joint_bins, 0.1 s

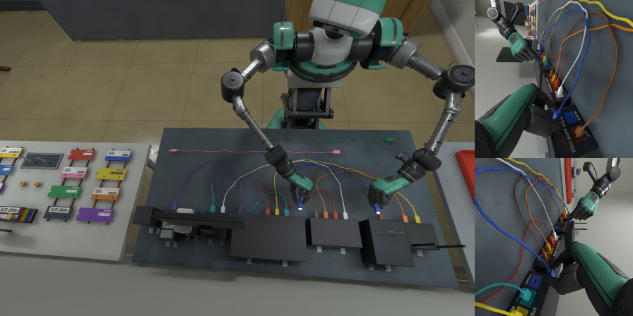R joints 106 43 -100 81 112 -29 -80, 709 -124 99, 70 0 -72, 0 100 0, 4, tips 15 33 124, 16 60 126, 7 45 62, -10 43 56, -22 42 51. L joints 107 47 -101 79 120 -30 -90, 712 159 99, 70 -1 -71, 1 100 0, 4, tips 15 -33 124, 16 -60 125, 7 -45 63, -10 -43 56, -22 -42 51. Torso joints 170. Base. Camera 910 -287 939, -41 -10 -91, -6 99 -8

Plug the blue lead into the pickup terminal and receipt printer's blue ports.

128 128 128 128 128 128 128 0 128 128 128 128 128 128 128 128 128 128 128 128 128 128 128 128 128 128 128 128 128 128 2 128 128 128 128 128 128 128 128 128 128 128 128 128 128 128 128 128 128 128
